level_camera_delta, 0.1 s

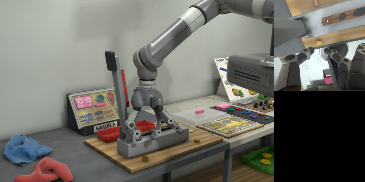R 36 424 1118, -1 100 0, 93 1 35, 32, tips 0 -29 176, 30 123 159, 0 26 178, -30 121 160. Camera 543, 0 23 97, 100 -1 0

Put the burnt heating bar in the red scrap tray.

R510471524499524499501t500500501i500502498m500500500r500504497
